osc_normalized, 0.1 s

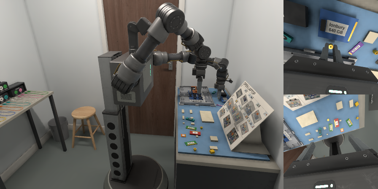R 455 -41 1107, 0 0 -100, 0 -100 0, 110. L 641 439 850, 0 0 -100, 10 -100 0, 15. Base. Camera 414 -1078 1509, -26 88 -40, 96 27 -4

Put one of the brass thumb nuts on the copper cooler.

[0.000, 0.000, 0.000, 0.000, 0.000, 0.000, -1.00, -0.036, 0.031, 0.074, 0.001, 0.001, 0.041, 0.80, 0.000, 0.000, 0.000]
